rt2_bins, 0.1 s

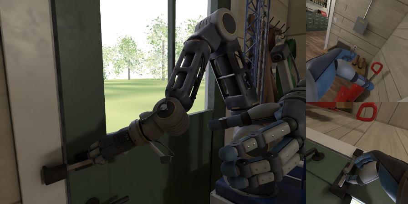R 603 -362 1123, -5 -81 -59, 100 -6 0, 40, tips 12 12 105, 18 66 105, 3 64 105, -11 64 102. L 617 -29 1264, 58 -76 -29, -78 -62 6, 81, tips 13 10 103, 18 -89 104, 3 -89 105, -11 -90 102. Camera 824 77 1341, -66 -73 -15, -74 67 -1

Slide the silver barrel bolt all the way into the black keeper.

0 129 142 138 128 128 128 90 128 128 128 128 128 128 128 128 128 128 130 128 128 128 128 128 128 128 0 128 128 128 128 128 128 128 128 128 128 128 128
